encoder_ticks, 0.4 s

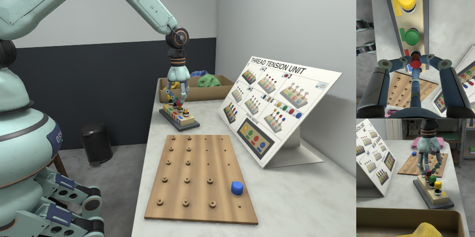R joints 2 41 87 1 45 34, 549 -22 865, 0 1 -100, 80 -61 0, 21, tips 0 -18 147, 16 8 146, -16 10 146. Torso joints 272. Camera 237 -686 1118, 37 83 -43, 90 -43 -5
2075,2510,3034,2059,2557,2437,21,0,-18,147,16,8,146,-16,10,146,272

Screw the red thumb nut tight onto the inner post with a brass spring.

2076,2508,3039,2059,2550,3052,7,0,-5,140,0,1,138,-2,0,138,272
